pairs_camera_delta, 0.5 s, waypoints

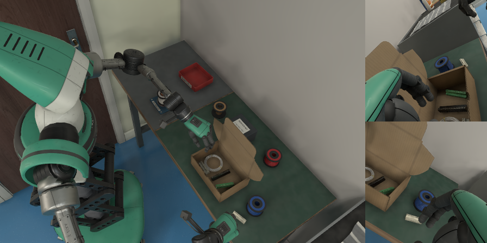R 126 352 1071, -2 35 93, 80 -56 23, 27, tips 15 25 124, 24 68 125, 6 68 125, -10 40 66, -22 39 60. L 82 100 1259, 22 72 65, -79 -26 56, 27, tips 15 -26 124, 24 -68 125, 6 -68 126, -10 -40 66, -22 -39 59. Base. Camera 1235, 1 -59 -81

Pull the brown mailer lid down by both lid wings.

R: position x=+1 y=+2 z=+0 rotation rx=+0.1 ry=+0.0 rz=+0.0 grip=-1 thumb thumb_x=+0 thumb_y=-1 thumb_z=+0 middle middle_x=+0 middle_y=+0 middle_z=+0 little little_x=+0 little_y=+0 little_z=+0 | L: position x=+1 y=+2 z=+0 rotation rx=+0.1 ry=-0.1 rz=+0.0 grip=-1 thumb thumb_x=+0 thumb_y=+0 thumb_z=+0 index index_x=+0 index_y=+0 index_z=+0 middle middle_x=+0 middle_y=+0 middle_z=+0 ring ring_x=+0 ring_y=+0 ring_z=+0 little little_x=+1 little_y=+0 little_z=+0 | base forward=+0 left=-107 turn_left=+11.2
